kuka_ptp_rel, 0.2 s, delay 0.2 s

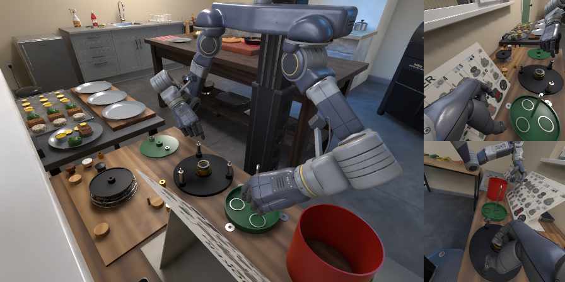R joints 47 23 -64 116 66 -100 -17, 294 -30 133, -36 16 -92, 33 94 4, 16, tips 15 25 124, 15 68 125, 7 44 69, -10 40 61, -22 40 56. L joints 73 58 -54 82 91 -103 -31, 422 346 190, -27 -29 -92, -75 67 1, 39, tips 15 -9 126, 15 -84 127, 6 -44 73, -10 -40 65, -22 -39 59. Torso joints 590. Base. Camera 741 526 582, -56 -61 -56, -74 67 0

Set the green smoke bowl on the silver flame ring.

R: PTP_REL {A1 -12.20, A2 5.61, A3 1.06, A4 -4.23, A5 -2.89, A6 5.76, A7 6.37}
R: GRIP(15.8)
R: SET_middle({middle_x -0.4, middle_y -0.3, middle_z 0.3})
L: PTP_REL {A1 -3.80, A2 0.95, A3 -0.98, A4 -6.11, A5 0.17, A6 -1.63, A7 -7.68}
L: GRIP(39.6)
L: SET_thumb({thumb_x -0.8, thumb_y 18.7, thumb_z 0.9})
L: SET_index({index_x -0.9, index_y -18.0, index_z 0.9})
L: SET_middle({middle_x 0.0, middle_y 0.1, middle_z 3.5})
L: SET_ring({ring_x 0.0, ring_y 0.0, ring_z 3.5})
L: SET_little({little_x -0.1, little_y 0.0, little_z 2.5})
